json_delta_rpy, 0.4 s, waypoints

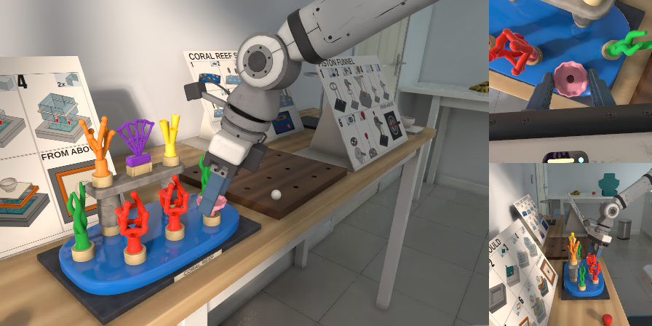R 515 136 919, 32 14 -94, 42 -91 0, 46. Base. Camera 164 491 1161, 60 -73 -34, -77 -64 4

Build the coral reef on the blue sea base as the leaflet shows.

{"arm": {"position": {"x": -0.1, "y": 0.2, "z": -10.0}, "grip": 0.33}, "base": {"forward": -0.1, "left": 0.0, "turn_left": 0.0}}
